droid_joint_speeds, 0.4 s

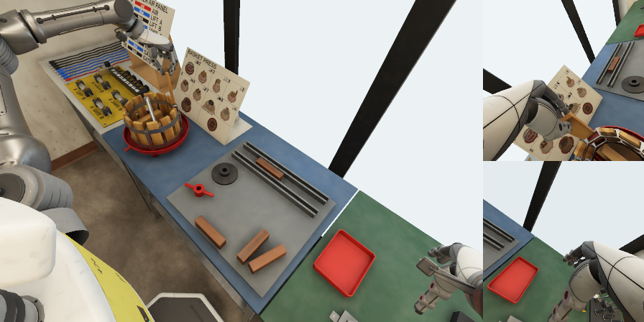R joints 69 95 -53 112 -96 67 -141, 558 -359 305, 0 0 -100, 100 0 0, 104, tips 9 -10 133, 25 112 135, 7 113 135, -11 113 131. L joints 101 101 -99 88 124 -56 -27, 592 595 319, 1 0 -100, -90 44 -1, 7, tips 16 -38 134, 26 -61 135, 6 -61 135, -11 -47 60. Torso joints 747. Base. Camera 211 -175 782, 47 44 -77, 71 -70 3

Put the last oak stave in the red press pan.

[0.00, 0.00, 0.00, 0.00, 0.00, -0.01, 0.00, 0.00, 0.000, 0.000, 0.000, 0.000, 0.000, 0.000, 0.000, 0.000, 0.000, 0.000, 0.000, 0.000, -0.06, -0.03, -0.20, 0.08, 0.07, 0.26, -0.10, 1.00, 0.000, 0.000, 0.000, 0.001, -0.004, 0.002, 0.000, 0.000, 0.000, 0.000, 0.000, 0.000, 0.002, 0.000, 0.000, 0.000]
